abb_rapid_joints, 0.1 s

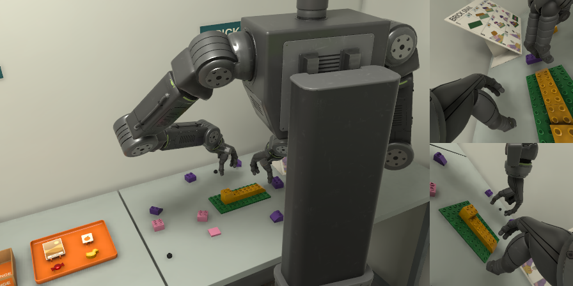R joints -1 19 -62 114 -23 -73 45, 306 5 102, 5 -10 -99, 94 35 2, 54, tips 13 6 104, 20 73 105, 5 72 105, -8 34 55, -18 33 50. L joints 30 41 -72 98 35 -37 12, 421 92 79, 0 0 -100, -65 76 0, 54, tips 12 -6 105, 20 -72 106, 5 -73 105, -8 -34 56, -18 -33 50. Torso joints 912. Base. Camera -761 405 817, 86 -20 -46, -24 -97 -3
T_ROB_R: MoveAbsJ [-0.8,19.2,-62.3,114.0,-22.7,-73.0,44.9], vmax, fine, tool0;
T_ROB_R: g_MoveTo 54.3;
T_ROB_R: Set_thumb [12.6,5.6,104.3];
T_ROB_R: Set_index [19.8,72.7,105.3];
T_ROB_R: Set_middle [5.5,72.3,104.8];
T_ROB_R: Set_ring [-7.9,34.1,55.1];
T_ROB_R: Set_little [-17.7,32.9,49.8];
T_ROB_L: MoveAbsJ [29.6,41.1,-71.6,98.4,35.1,-37.0,12.1], vmax, fine, tool0;
T_ROB_L: g_MoveTo 54.3;
T_ROB_L: Set_thumb [12.3,-5.8,104.5];
T_ROB_L: Set_index [19.7,-72.4,105.7];
T_ROB_L: Set_middle [5.3,-73.0,105.5];
T_ROB_L: Set_ring [-8.2,-33.5,55.9];
T_ROB_L: Set_little [-18.0,-33.1,50.3];
Set_torso [912.4];
Set_base [0.0,0.0,0.0];

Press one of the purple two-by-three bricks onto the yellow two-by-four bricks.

T_ROB_R: MoveAbsJ [-6.7,32.6,-59.4,120.8,-17.5,-62.7,41.8], vmax, fine, tool0;
T_ROB_R: g_MoveTo 54.7;
T_ROB_R: Set_thumb [12.1,5.8,104.4];
T_ROB_R: Set_index [19.7,72.9,105.3];
T_ROB_R: Set_middle [5.4,72.5,104.8];
T_ROB_R: Set_ring [-8.0,34.2,55.2];
T_ROB_R: Set_little [-17.4,33.0,49.4];
T_ROB_L: MoveAbsJ [34.5,33.1,-78.2,93.7,41.2,-36.9,2.0], vmax, fine, tool0;
T_ROB_L: Set_thumb [12.1,-6.1,104.5];
T_ROB_L: Set_index [19.7,-72.5,105.7];
T_ROB_L: Set_middle [5.8,-73.3,105.5];
T_ROB_L: Set_ring [-8.2,-33.5,56.0];
T_ROB_L: Set_little [-17.8,-33.2,50.4];
Set_base [0.1,0.1,0.0];
